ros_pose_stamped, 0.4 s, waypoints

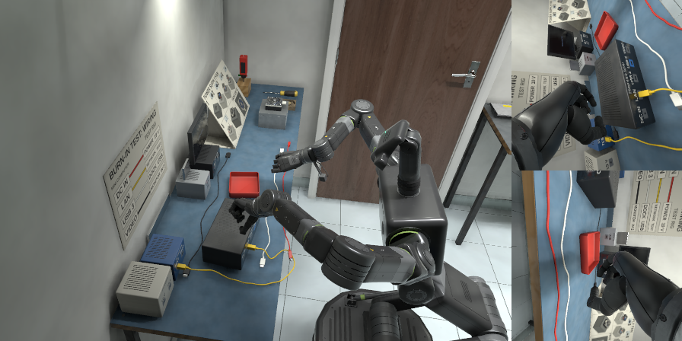R 493 -315 86, 42 -59 -68, 81 58 0, 11, tips 18 28 106, 18 66 107, 7 43 74, -10 40 66, -21 39 60. L 590 113 161, 48 24 -84, -37 93 5, 11, tips 18 -28 106, 17 -66 108, 6 -44 74, -10 -40 66, -22 -39 59. Base. Camera 415 1005 1112, 11 -78 -62, -99 -15 2
right_pose: {position: {x: 0.4934, y: -0.3154, z: 0.0857}, orientation: {x: 0.419, y: 0.816, z: -0.182, w: 0.353}}
right_gripper: {position: 0.0113}
right_thumb: {thumb_x: 0.0178, thumb_y: 0.0283, thumb_z: 0.1064}
right_index: {index_x: 0.0176, index_y: 0.0657, index_z: 0.1075}
right_middle: {middle_x: 0.0065, middle_y: 0.0434, middle_z: 0.0744}
right_ring: {ring_x: -0.0098, ring_y: 0.0402, ring_z: 0.0657}
right_little: {little_x: -0.0214, little_y: 0.0392, little_z: 0.0596}
left_pose: {position: {x: 0.5903, y: 0.1127, z: 0.1605}, orientation: {x: -0.176, y: 0.944, z: 0.077, w: 0.270}}
left_gripper: {position: 0.0114}
left_thumb: {thumb_x: 0.0179, thumb_y: -0.0285, thumb_z: 0.1063}
left_index: {index_x: 0.0173, index_y: -0.0661, index_z: 0.1078}
left_middle: {middle_x: 0.0064, middle_y: -0.0437, middle_z: 0.0738}
left_ring: {ring_x: -0.0099, ring_y: -0.0404, ring_z: 0.0655}
left_little: {little_x: -0.0217, little_y: -0.0387, little_z: 0.0594}
base: {forward: 0.0000, left: 0.0000, turn_left: 0.000}

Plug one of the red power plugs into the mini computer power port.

right_pose: {position: {x: 0.4824, y: -0.4681, z: 0.0891}, orientation: {x: 0.532, y: 0.746, z: -0.232, w: 0.326}}
right_thumb: {thumb_x: 0.0180, thumb_y: 0.0284, thumb_z: 0.1064}
right_index: {index_x: 0.0184, index_y: 0.0655, index_z: 0.1075}
right_middle: {middle_x: 0.0065, middle_y: 0.0435, middle_z: 0.0741}
right_ring: {ring_x: -0.0098, ring_y: 0.0402, ring_z: 0.0658}
right_little: {little_x: -0.0210, little_y: 0.0393, little_z: 0.0591}
left_pose: {position: {x: 0.5619, y: 0.1120, z: 0.1765}, orientation: {x: -0.260, y: 0.912, z: 0.108, w: 0.298}}
left_thumb: {thumb_x: 0.0171, thumb_y: -0.0283, thumb_z: 0.1067}
left_index: {index_x: 0.0169, index_y: -0.0661, index_z: 0.1080}
left_middle: {middle_x: 0.0064, middle_y: -0.0438, middle_z: 0.0734}
left_ring: {ring_x: -0.0100, ring_y: -0.0404, ring_z: 0.0654}
left_little: {little_x: -0.0215, little_y: -0.0387, little_z: 0.0594}
base: {forward: -0.0002, left: 0.0000, turn_left: 0.000}
